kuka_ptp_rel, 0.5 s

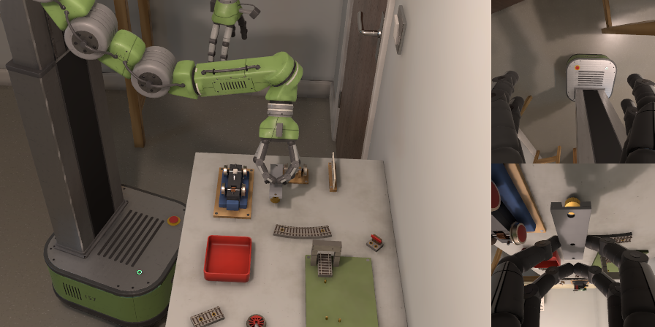R joints -15 28 14 60 101 121 128, 634 -205 84, 19 -58 -79, 95 32 -1, 25, tips 19 -20 147, 18 20 146, -18 7 142, -18 -6 142. L joints -6 -61 96 81 111 158 -153, 350 169 160, 0 0 -100, 0 -100 0, 126, tips 18 74 147, 18 -74 147, -18 -74 147, -18 74 147. Torso joints 771. Base. Camera 982 -1266 1148, -28 69 -67, 93 38 1

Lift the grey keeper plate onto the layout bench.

R: PTP_REL {A1 -0.08, A2 2.76, A3 -5.76, A4 -4.67, A5 4.68, A6 -8.27, A7 9.18}
R: GRIP(10.1)
L: PTP_REL {A1 -0.02, A2 -0.10, A3 -0.01, A4 0.14, A5 -0.01, A6 0.00, A7 0.02}
